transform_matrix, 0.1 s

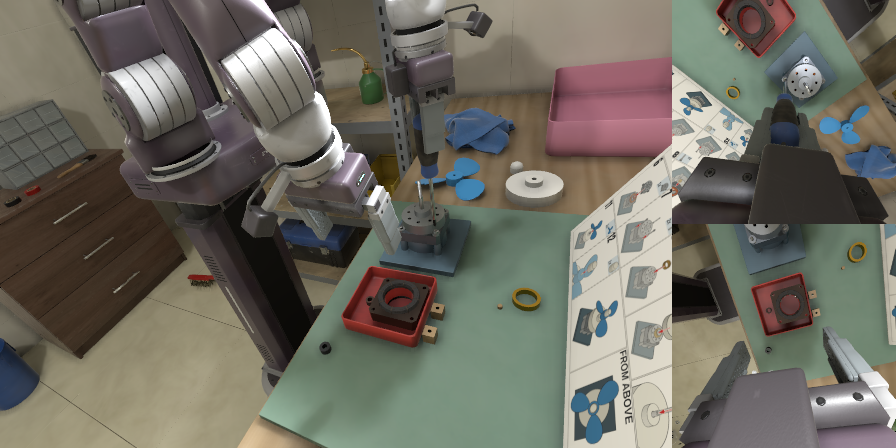R 380 -232 213, 3 26 -97, 99 -10 1, 94. L 432 -51 256, 0 0 -100, -58 81 0, 29. Base. Camera 584 -545 497, -49 66 -57, 87 43 -24
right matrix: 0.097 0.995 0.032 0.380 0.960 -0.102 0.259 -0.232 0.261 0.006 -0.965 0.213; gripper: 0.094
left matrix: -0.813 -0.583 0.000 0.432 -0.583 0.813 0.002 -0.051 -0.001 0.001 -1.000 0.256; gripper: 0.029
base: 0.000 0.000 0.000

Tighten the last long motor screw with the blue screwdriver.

right matrix: 0.097 0.995 0.033 0.380 0.960 -0.102 0.259 -0.232 0.261 0.007 -0.965 0.214
left matrix: -0.450 -0.893 -0.002 0.430 -0.893 0.450 0.003 -0.049 -0.002 0.003 -1.000 0.259; gripper: 0.000
